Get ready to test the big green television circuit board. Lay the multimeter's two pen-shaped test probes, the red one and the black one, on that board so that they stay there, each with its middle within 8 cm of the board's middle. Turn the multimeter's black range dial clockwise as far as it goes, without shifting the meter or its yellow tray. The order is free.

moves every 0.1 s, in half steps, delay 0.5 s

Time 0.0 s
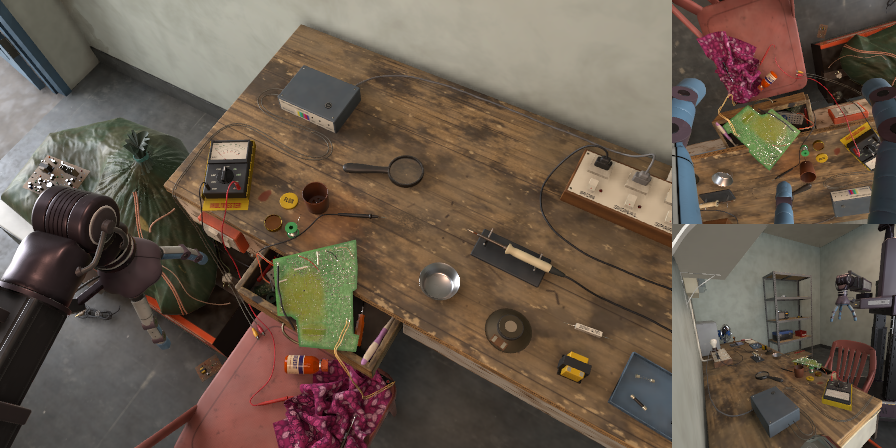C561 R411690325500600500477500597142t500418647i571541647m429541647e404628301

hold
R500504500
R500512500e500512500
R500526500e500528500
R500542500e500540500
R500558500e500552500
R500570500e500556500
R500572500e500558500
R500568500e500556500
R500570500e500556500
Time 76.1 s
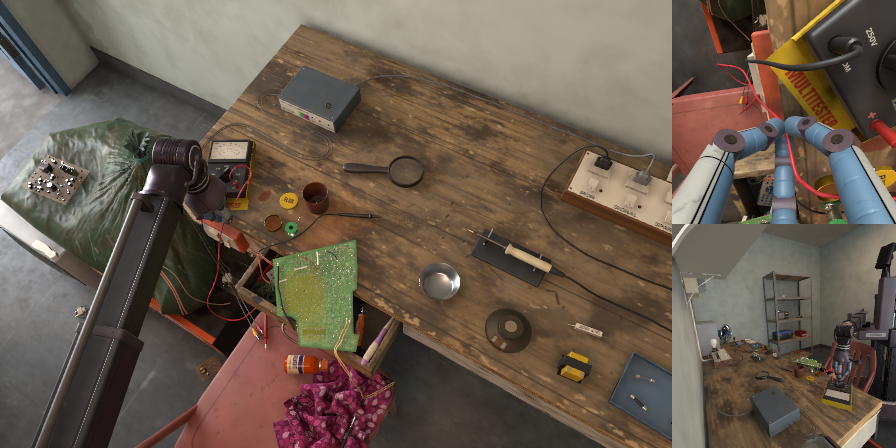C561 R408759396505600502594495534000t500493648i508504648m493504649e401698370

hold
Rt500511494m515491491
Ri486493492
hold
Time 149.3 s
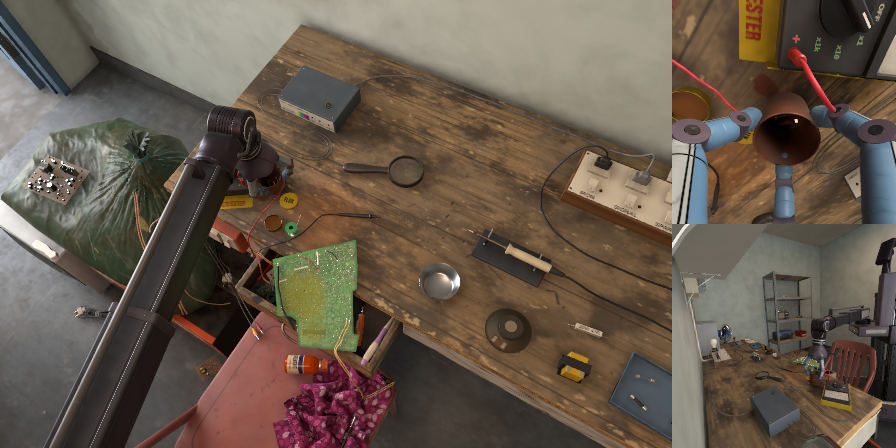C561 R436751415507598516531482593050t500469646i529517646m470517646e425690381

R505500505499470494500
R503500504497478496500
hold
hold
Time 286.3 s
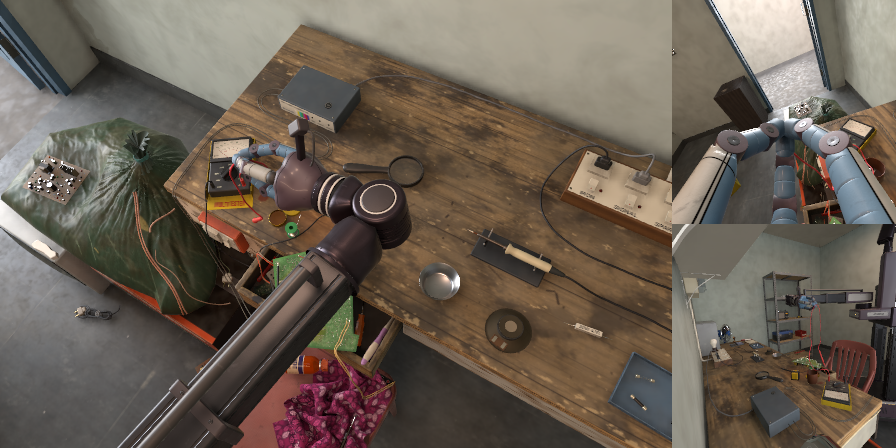C561 R448664366417518552545578544000t500494648i505503648m494505648e483652315

hold
hold
hold
hold
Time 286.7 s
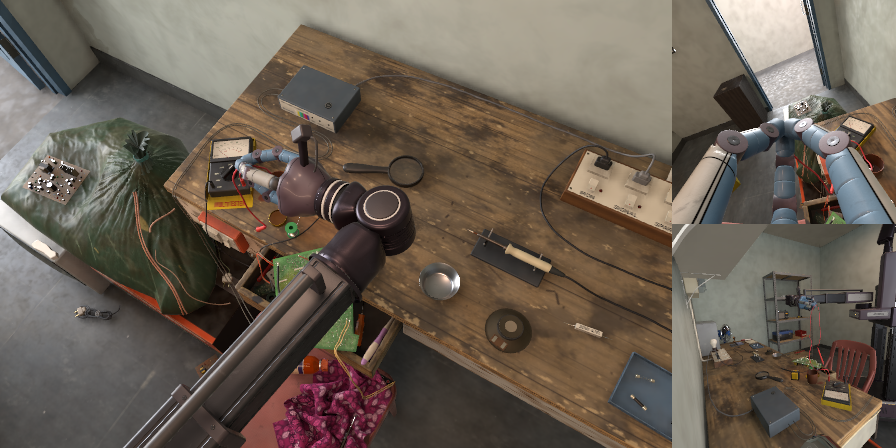C561 R449664365417519552545577544000t500494648i505503648m494505648e484652314

hold
hold
hold
hold
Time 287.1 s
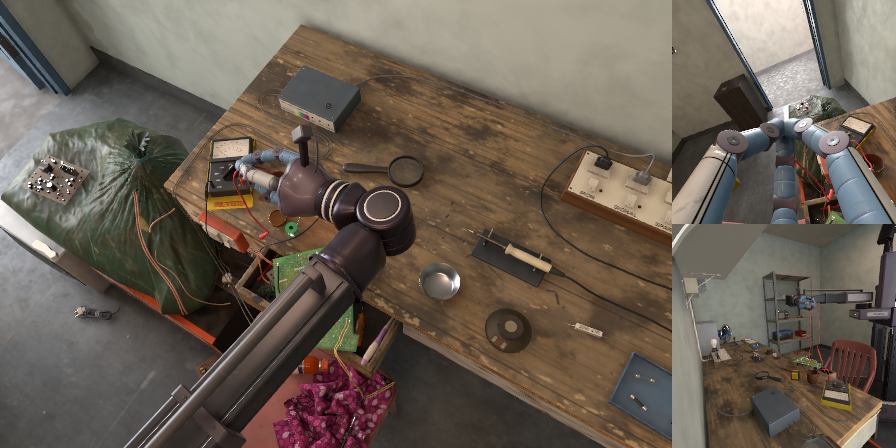C561 R449664364417519552545577544000t500494648i505503648m494505648e484652314

hold
hold
hold
hold
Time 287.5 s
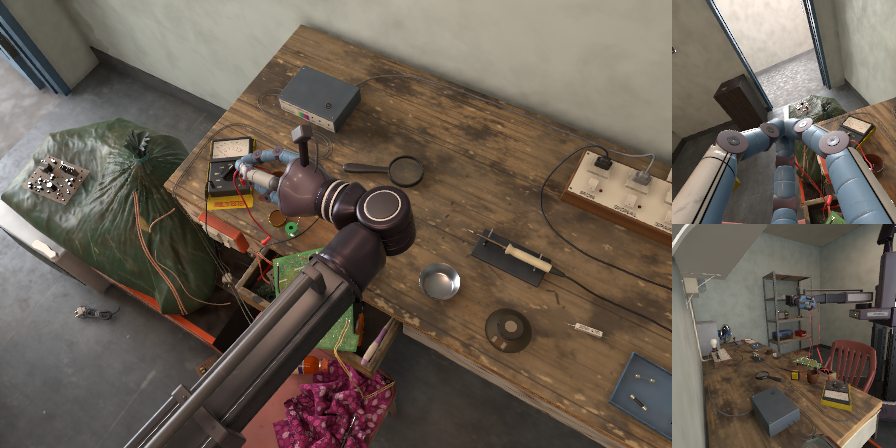C561 R449664365417519552545577544000t500494648i505503648m494505648e484652314

hold
hold
hold
hold
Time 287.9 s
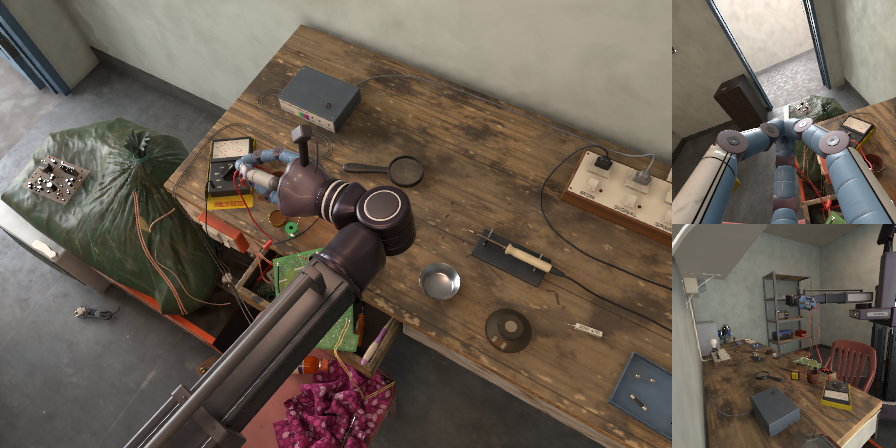C561 R449664365417519552545577544000t500494648i505503648m494505648e484652314

hold
hold
hold
hold
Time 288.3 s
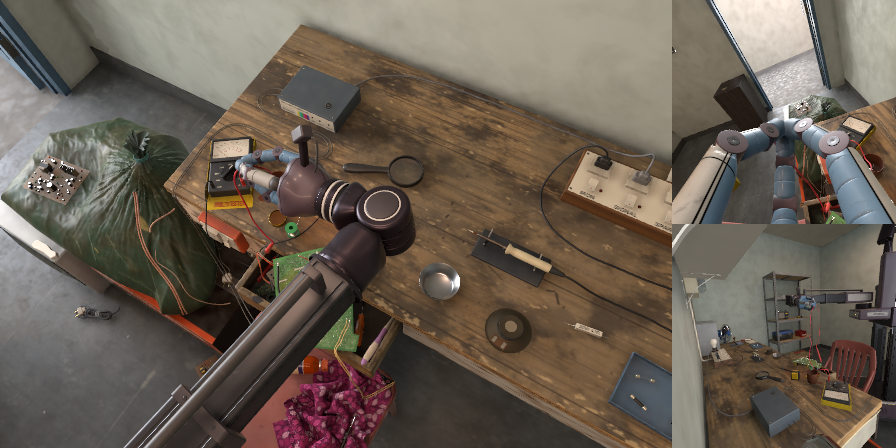C561 R449664365417519552545577544000t500494648i505503648m494505648e484652314

hold
hold
hold
hold
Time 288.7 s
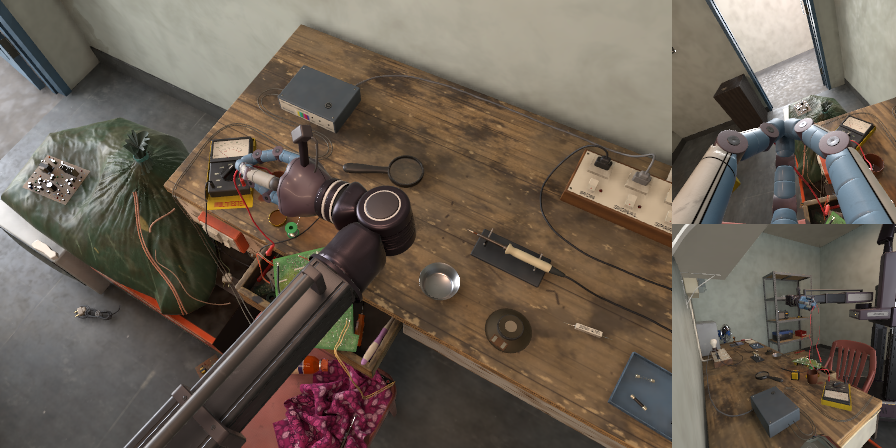C561 R449664365417519552545577544000t500494648i505503648m494505648e484652314

hold
hold
hold
hold
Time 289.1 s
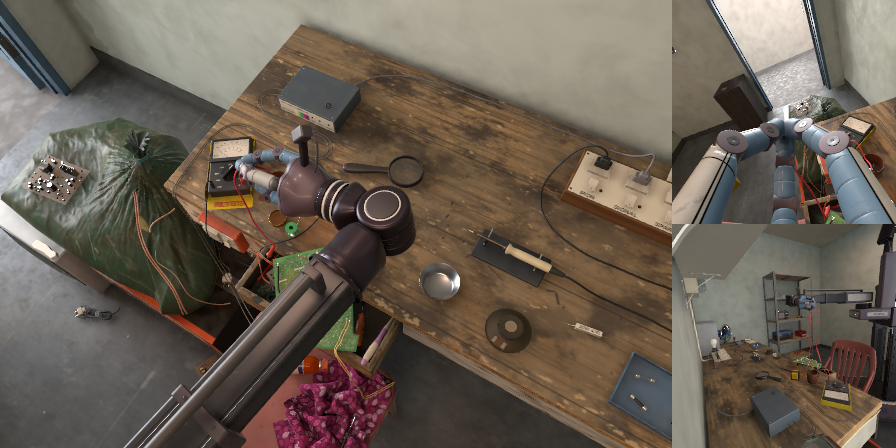C561 R449664365417519552545577544000t500494648i505503648m494505648e484652314

hold
hold
hold
hold
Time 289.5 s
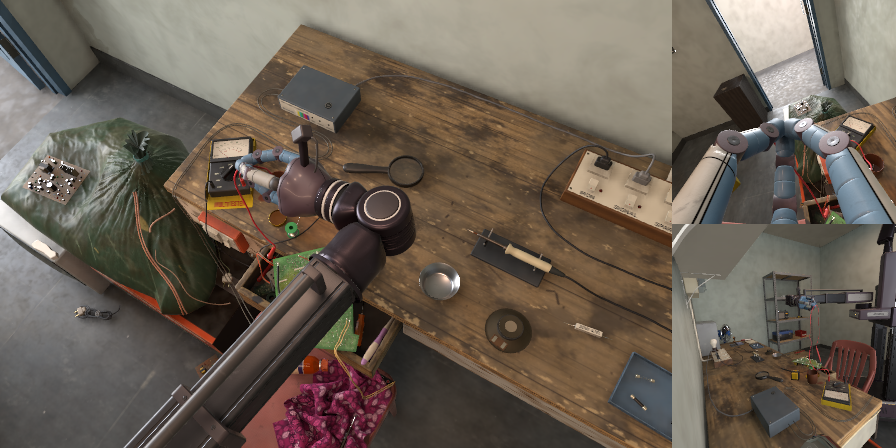C561 R449664365417519552545577544000t500494648i505503648m494505648e484652314

hold
hold
R501500496
R503500494
R507502489
